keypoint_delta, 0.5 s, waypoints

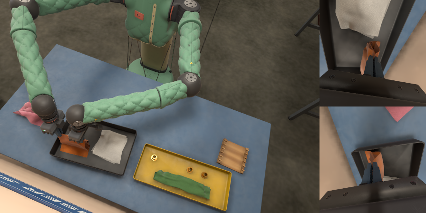R -396 966 317, 1 97 -24, 22 23 95, 4. L -289 965 288, -14 97 -19, -24 -22 -94, 3. Base. Camera 1089, 8 89 45, 100 -9 0

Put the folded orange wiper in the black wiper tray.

R518550565494495486492496477 L518551564496495489494496480 B500500500
